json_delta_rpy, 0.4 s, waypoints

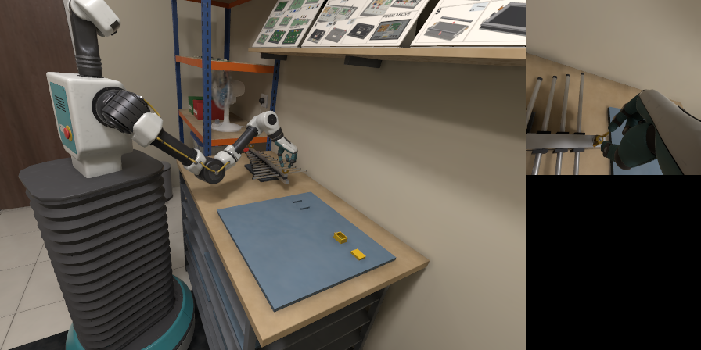R 586 -394 128, 0 0 -100, 64 -77 0, 7, tips 15 31 124, 15 62 125, 6 43 73, -10 41 65, -22 40 59. Base. Camera -291 -924 542, 73 54 -42, 63 -77 9

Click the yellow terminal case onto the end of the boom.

{"arm": {"position": {"x": -6.0, "y": -12.9, "z": -2.5}, "rotation": {"roll": 0.0, "pitch": 0.2, "yaw": 1.0}, "grip": 0.19, "thumb": {"thumb_x": 0.3, "thumb_y": -10.1, "thumb_z": 0.0}, "index": {"index_x": 0.2, "index_y": 9.8, "index_z": 0.1}, "middle": {"middle_x": -0.8, "middle_y": 0.1, "middle_z": 1.5}, "ring": {"ring_x": 0.0, "ring_y": 0.0, "ring_z": 1.4}, "little": {"little_x": 0.0, "little_y": 0.1, "little_z": -0.1}}}
